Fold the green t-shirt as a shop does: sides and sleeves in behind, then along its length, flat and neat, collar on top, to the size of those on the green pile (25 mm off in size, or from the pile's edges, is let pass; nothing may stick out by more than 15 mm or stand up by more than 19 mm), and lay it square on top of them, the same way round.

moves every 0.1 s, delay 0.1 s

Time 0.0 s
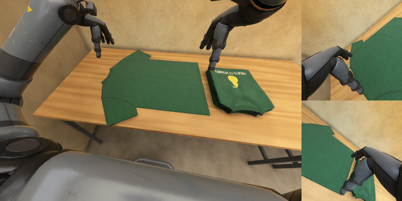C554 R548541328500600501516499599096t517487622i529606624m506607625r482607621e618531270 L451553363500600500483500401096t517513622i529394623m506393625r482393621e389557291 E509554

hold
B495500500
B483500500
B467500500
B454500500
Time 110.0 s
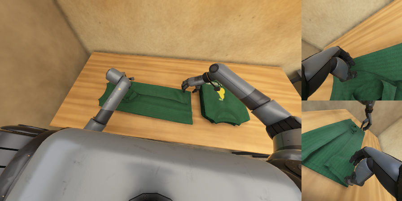C562 R570647350500600500402500520048t517514624i526579625m506579625r484580621e613580264 L454648367500600499518499402018t517470624i525436624m506436624r486435621e427615259 E509562

L501502495499499500500
L501502495
L501503495
L501503495
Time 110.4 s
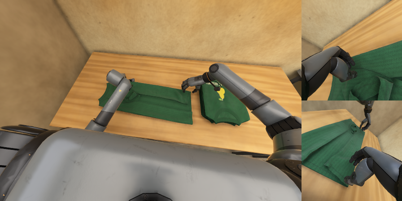C562 R570647350500600500402500520048t517514624i526579625m506579625r484580621e613580264 L454649364500600499519499402018t517470624i525436624m506436624r486435621e428616257 E509562

L501503495499499500500
L501504496
L501504496
L500504496499499500500
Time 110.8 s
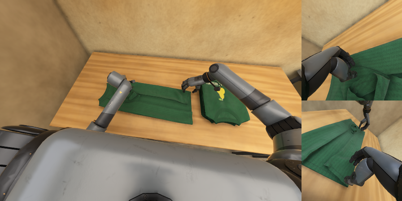C562 R570647350500600500402500520048t517514624i526579625m506579625r484580621e613580264 L454650362500600498520498402018t517470624i525436624m506436624r486435621e428616256 E509562

L500504496
L500504497499499500500
L501504497
L501505498499499499500
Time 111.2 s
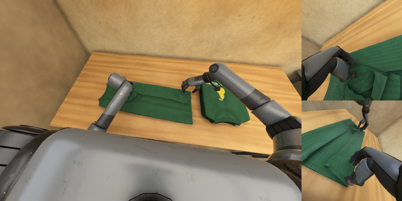C562 R570647350500600500402500520048t517514624i526579625m506579625r484580621e613580264 L455652361500600496522496402018t517470624i525436624m506436624r486435621e429616255 E509562

L500505498
L500505499
L500506499
L500506499
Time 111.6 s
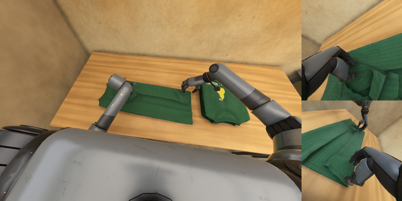C562 R570647350500600500402500520048t517514624i526579625m506579625r484580621e613580264 L455654360501600496522495403018t517470624i525436624m506436624r486435621e429616254 E509562

L500506500
L500505500
L500505500
L500505499
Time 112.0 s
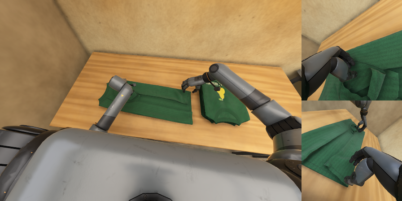C562 R570647350500600500402500520048t517514624i526579625m506579625r484580621e613580264 L455657360501600496522495403018t517470624i525436624m506436624r486435621e429616253 E509562

hold
hold
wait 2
L500501500
hold
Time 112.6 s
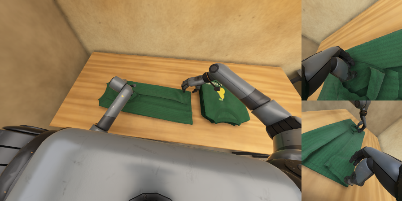C562 R570647350500600500402500520048t517514624i526579625m506579625r484580621e613580264 L455658360501600496522495403018t517470624i525436624m506436624r486435621e429616253 E509562

L500502500
L500502500
L500502500i500500501
hold
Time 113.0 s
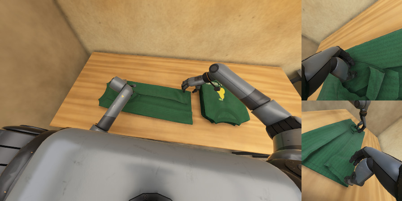C562 R570647350500600500402500520048t517514624i526579625m506579625r484580621e613580264 L455659360501600496522496403018t517470624i525436624m506436624r486435621e429616253 E509562

hold
hold
Lm500500501
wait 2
L500502499t501505499i500495499m500495500r500496500
L500502498t501512499i501488499m500488499r499491500
L500502497t501519499i502481499m500480499r499489500
L501501497t500525499i502475499m500475499r499487500
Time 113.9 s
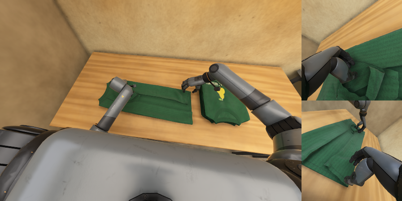C562 R570647350500600500402500520048t517514624i526579625m506579625r484580621e613580265 L455659360501600496522496403026t517475623i525433624m506432624r485431621e429616253 E509562

L501501497t500527498i503472498m500472498r499485500
L500502497500500501500t500525498i503471497m500471497r498482500
L500501497t500513500i503473495m500472496r498481500
L500501497500500500500t500509500i502478493m500474495r498483500
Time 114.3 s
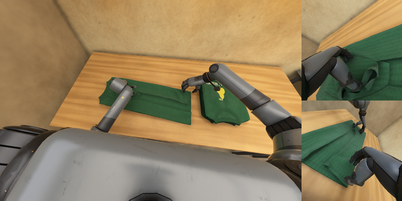C562 R570647350500600501402500520048t517514624i526579625m506579625r484580621e613580265 L455659358501600496522496403089t517505622i529400623m506401622r484412621e429617252 E509562

L500501497i501488494m500483497r499488499
L501501497t500501500i499505503m500492499r499490499
L501500497i499513506m500511504r499493499
L501501497i499511505m500517506r500495499
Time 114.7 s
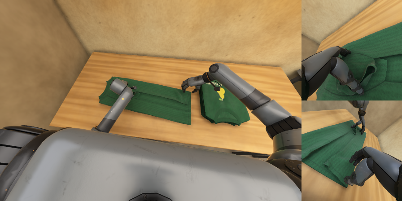C562 R570647350500600500402500520048t517514624i526579625m506579625r484580621e613580264 L456659357501600496522496403096t517514621i530383618m506375618r482394621e429617250 E509562

L500502497500500500500i499506502m500515505r500498500
L500502496i500502501m500510503r500502500
L500502496m500508502r500503501
L500502496m500508502r500503501
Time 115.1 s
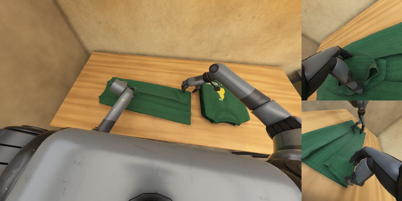C562 R570647350500600500402500520048t517514624i526579625m506579625r484580621e613580264 L456659356501600497522497403096t517513622i529396624m506389624r482390620e429617249 E509562

L501503496499500500500i500499500
L501502496r500501500
L500502495m500506501
L500502496i500498499m500506501
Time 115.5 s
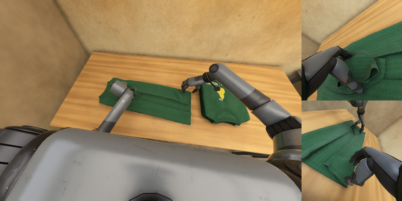C562 R570647350500600500402500520048t517514624i526579625m506579625r484580621e613580264 L456659355500600498522498403096t517513622i529395624m506392624r482393621e429617247 E509562

L500502496499500500500
L501503496
L501502496i500496499
L500502496
